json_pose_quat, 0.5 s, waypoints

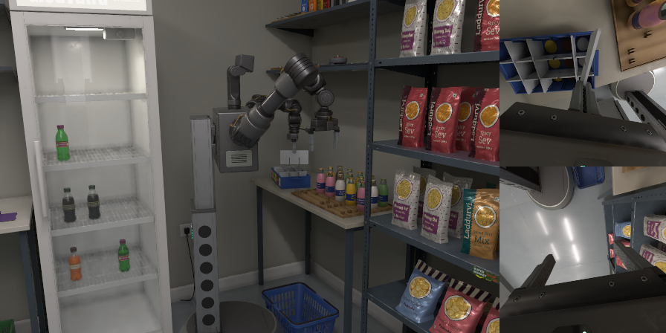R 398 -289 1203, -1 0 -100, 96 28 -1, 110. L 498 628 1036, 0 -1 -100, -30 -95 1, 3. Base. Camera -184 -2096 1499, 14 97 -20, 99 -15 -2
{"right": {"position": [0.398, -0.289, 1.203], "rotation": [0.003, -0.600, -0.800, 0.001], "gripper": 0.110}, "left": {"position": [0.498, 0.628, 1.036], "rotation": [0.005, 0.988, -0.153, 0.001], "gripper": 0.003}, "base": [0.000, 0.000, 0.000]}

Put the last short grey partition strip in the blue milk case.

{"left": {"position": [0.496, 0.713, 0.993], "rotation": [0.000, 1.000, -0.002, -0.001], "gripper": 0.000}}
